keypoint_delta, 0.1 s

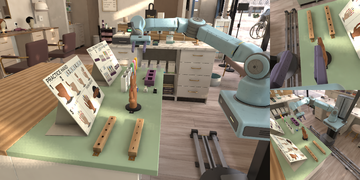R -4 188 944, -12 57 -81, -99 1 16, 45. Base. Camera 514, 0 40 92, 100 0 0

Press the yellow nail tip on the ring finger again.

done
